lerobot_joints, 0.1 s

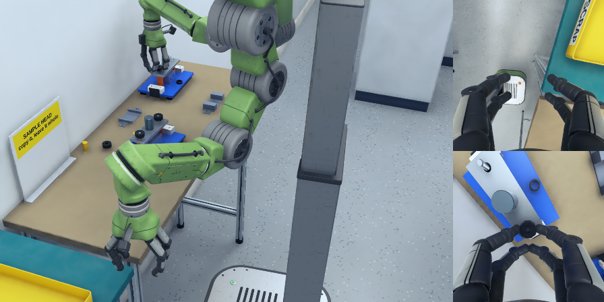R joints 23 -3 63 44 49 -132 -117, 502 -378 982, 0 0 -100, -79 61 0, 22, tips 19 -19 146, 18 19 146, -18 7 144, -18 -6 144. L joints 65 -25 57 84 113 157 -129, 223 505 986, 0 0 -100, 100 6 0, 60, tips 18 38 147, 18 -38 147, -18 -38 147, -18 38 147. Torso joints 827. Base. Camera -123 1251 1836, 18 -80 -57, -97 -23 2
{"right_j1.pos": 23.4, "right_j2.pos": -3.3, "right_j3.pos": 63.4, "right_j4.pos": 44.4, "right_j5.pos": 48.6, "right_j6.pos": -132.1, "right_j7.pos": -117.2, "right_grip.pos": 18, "right_thumb_x.pos": 18.6, "right_thumb_y.pos": -19.4, "right_thumb_z.pos": 146.4, "right_index_x.pos": 18.4, "right_index_y.pos": 18.7, "right_index_z.pos": 146.3, "right_middle_x.pos": -18.4, "right_middle_y.pos": 6.7, "right_middle_z.pos": 143.5, "right_ring_x.pos": -18.4, "right_ring_y.pos": -5.9, "right_ring_z.pos": 143.7, "left_j1.pos": 65.2, "left_j2.pos": -25.0, "left_j3.pos": 56.6, "left_j4.pos": 84.4, "left_j5.pos": 112.5, "left_j6.pos": 156.6, "left_j7.pos": -129.2, "left_grip.pos": 48, "left_thumb_x.pos": 18.4, "left_thumb_y.pos": 38.1, "left_thumb_z.pos": 146.8, "left_index_x.pos": 18.4, "left_index_y.pos": -37.9, "left_index_z.pos": 146.9, "left_middle_x.pos": -18.4, "left_middle_y.pos": -37.9, "left_middle_z.pos": 146.9, "left_ring_x.pos": -18.4, "left_ring_y.pos": 37.9, "left_ring_z.pos": 146.8, "t1.pos": 826.6, "forward.pos": 0.0, "left.pos": 0.0, "turn_left.pos": 0.0}

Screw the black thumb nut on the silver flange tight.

{"right_j1.pos": 23.9, "right_j2.pos": -2.4, "right_j3.pos": 66.1, "right_j4.pos": 39.0, "right_j5.pos": 46.5, "right_j6.pos": -128.9, "right_j7.pos": -93.8, "right_grip.pos": 6, "right_thumb_x.pos": 18.6, "right_thumb_y.pos": -14.9, "right_thumb_z.pos": 144.8, "right_index_x.pos": 18.4, "right_index_y.pos": 12.2, "right_index_z.pos": 144.3, "right_middle_x.pos": -18.4, "right_middle_y.pos": 5.2, "right_middle_z.pos": 143.0, "right_ring_x.pos": -18.4, "right_ring_y.pos": -4.4, "right_ring_z.pos": 143.2, "left_j1.pos": 65.2, "left_j2.pos": -25.0, "left_j3.pos": 56.7, "left_j4.pos": 84.4, "left_j5.pos": 112.5, "left_j6.pos": 156.6, "left_j7.pos": -129.2, "left_grip.pos": 48, "left_thumb_x.pos": 18.4, "left_thumb_y.pos": 38.0, "left_thumb_z.pos": 146.8, "left_index_x.pos": 18.4, "left_index_y.pos": -38.2, "left_index_z.pos": 146.9, "left_middle_x.pos": -18.4, "left_middle_y.pos": -38.2, "left_middle_z.pos": 146.9, "left_ring_x.pos": -18.4, "left_ring_y.pos": 38.3, "left_ring_z.pos": 146.9, "t1.pos": 826.6, "forward.pos": 0.0, "left.pos": 0.0, "turn_left.pos": 0.0}
